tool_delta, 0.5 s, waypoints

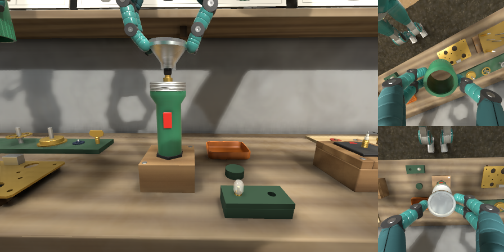R -28 -57 258, -1 100 0, -100 -1 -1, 48, tips 0 -33 145, 12 32 146, -12 32 146. L -240 -93 213, 0 100 0, -85 0 52, 51, tips 0 35 145, 12 -33 147, -12 -33 146. Base. Head 0 14. Camera 155, 0 24 97, 100 0 0

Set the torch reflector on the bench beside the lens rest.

R500500484500500500486t500504499i500497499m500497499 L500500500500500500485t500478494i500517497m500517497 B500500500
